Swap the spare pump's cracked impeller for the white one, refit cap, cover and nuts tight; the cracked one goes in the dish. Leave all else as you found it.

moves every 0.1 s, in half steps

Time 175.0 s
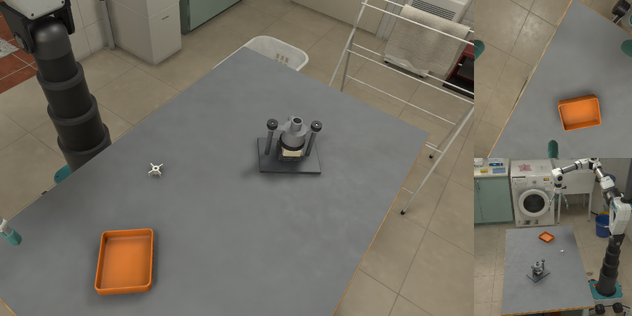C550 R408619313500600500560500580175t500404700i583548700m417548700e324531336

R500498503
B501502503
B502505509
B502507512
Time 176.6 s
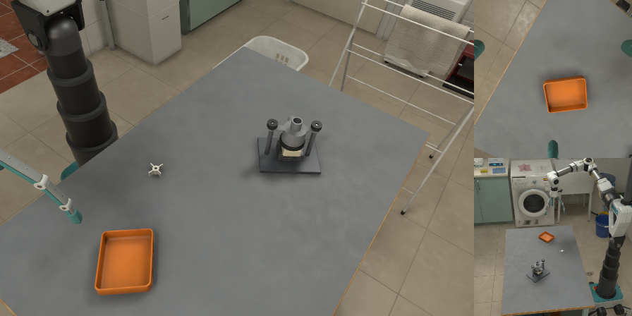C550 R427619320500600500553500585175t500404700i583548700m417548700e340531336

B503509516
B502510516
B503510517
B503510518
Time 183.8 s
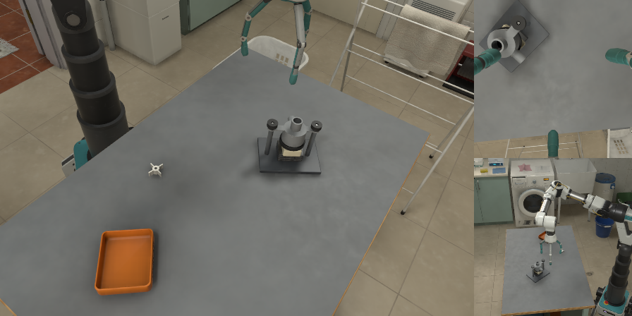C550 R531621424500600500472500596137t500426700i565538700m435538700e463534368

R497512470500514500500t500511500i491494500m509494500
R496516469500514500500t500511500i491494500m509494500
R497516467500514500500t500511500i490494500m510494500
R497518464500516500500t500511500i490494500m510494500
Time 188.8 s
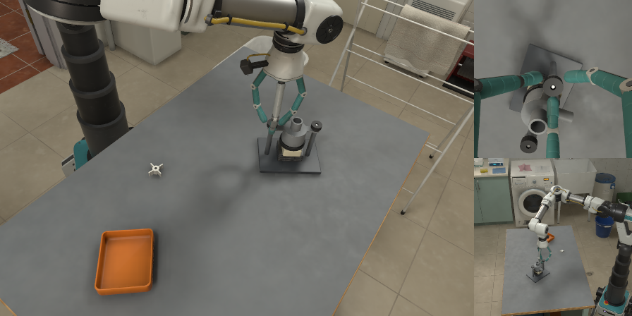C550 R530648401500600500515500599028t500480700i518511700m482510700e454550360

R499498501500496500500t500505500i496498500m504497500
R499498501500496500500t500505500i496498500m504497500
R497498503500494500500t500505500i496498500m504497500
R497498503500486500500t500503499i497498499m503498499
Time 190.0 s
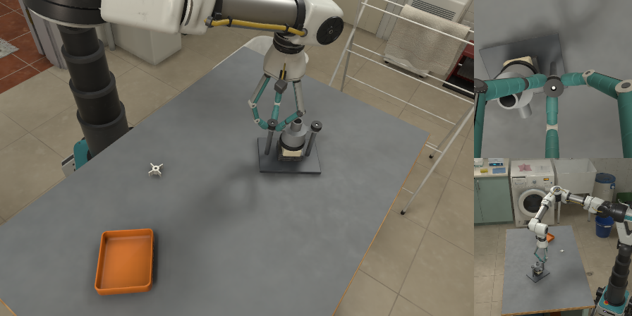C550 R530648401500600500424500565019t500485699i514509699m486507699e454550360

R497496503500352500500
R497496503500352500500
R497496503501352499500i486490495m518494494
R496496501501352499500
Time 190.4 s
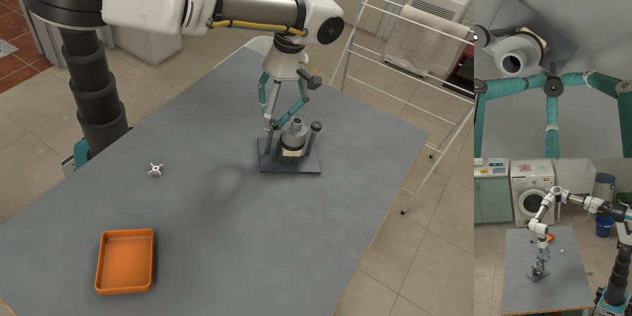C550 R530648401500600500402500479019t500485699i514509699m486507699e454551360

R497496500500352497500
R497496500499352499500
R497496500499352499500
R497496500500352500500
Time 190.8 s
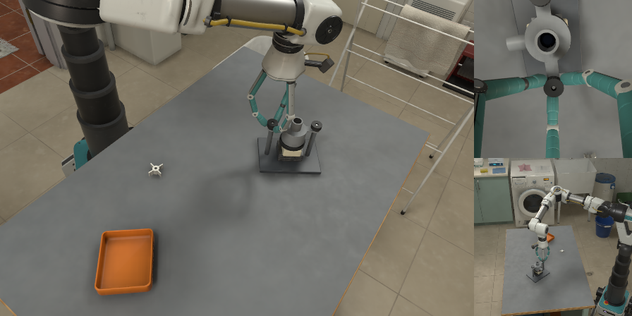C550 R530648402500600500448500414019t500485699i515508699m486508699e454551360

R497496500500352500500
R500496500500354500500
R500496500499354499500
R500496500499352499500
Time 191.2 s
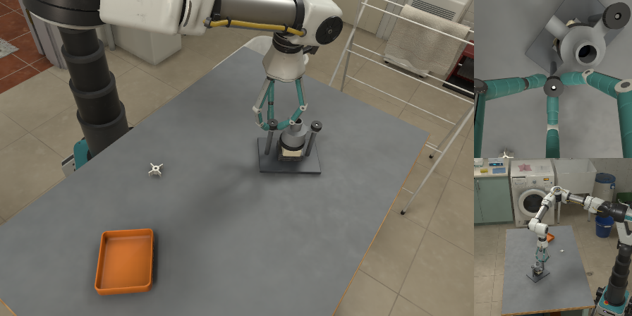C550 R530648401500600500517500401019t500485699i515508699m486508699e454551360

R500496500499352499500
R500496500500352500500
R500496500500352500500
R500496500500352500500
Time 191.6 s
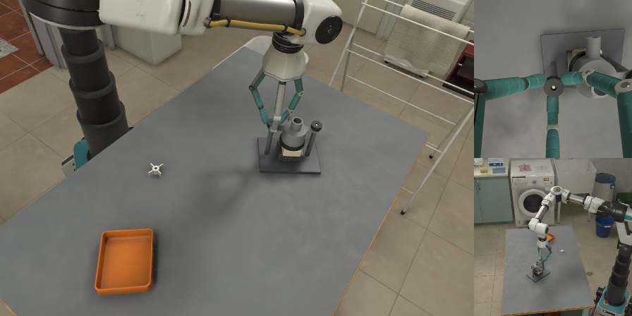C550 R530648401500600500589500454019t500485699i515508699m486508699e454551360

R501496501500360500500
R500496503500398500500i484492494
R500496503500442500500
hold
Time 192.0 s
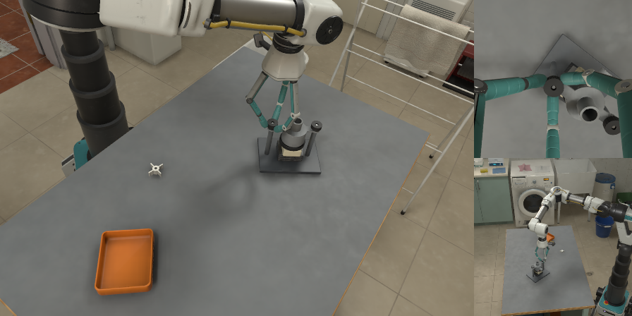C550 R530648401500600500599500514019t500485699i515508699m486508699e454552360

hold
hold
hold
Rt500505498i492496497m509497497
R497496503500506497500t500501500i500500501m500500501
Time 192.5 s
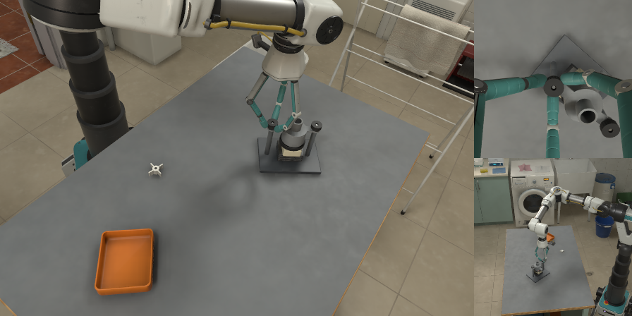C550 R530648401500600500598500518019t500485699i515508699m486508699e454552360

R497494503500520497500t500499500i501500500m499501500
R497494503500538500500t500499500i502501500m499501500
R497494503500574500500t500498499m499501499
R499494501500606500500t500498500i502502500m498501500
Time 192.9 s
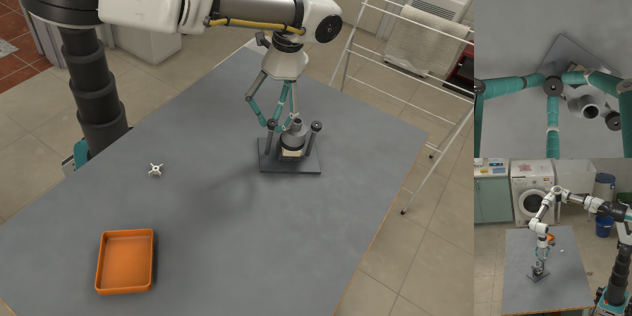C550 R530648401500600500600500500024t500482699i517509700m484509700e454551360

R499494501500630500500t500498500m498501500
R497494503500640500500i501501500
R497496503500644500500t500499500m498501500
R497496503500646500500t500499500m499501500
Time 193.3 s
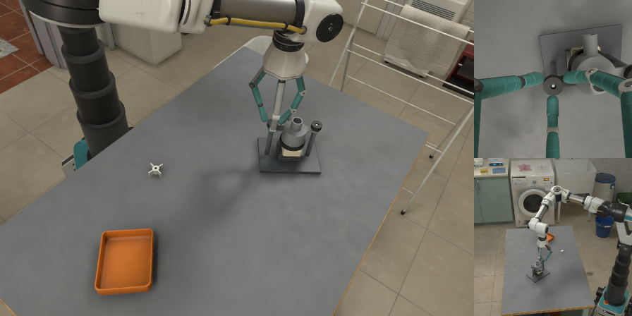C550 R530647401500600500574500433028t500480699i518511700m482510700e454550360

R499496501500646500500
R499496501501646499500t500499501
R499498501501646499500
R497498503500646500500t500499500
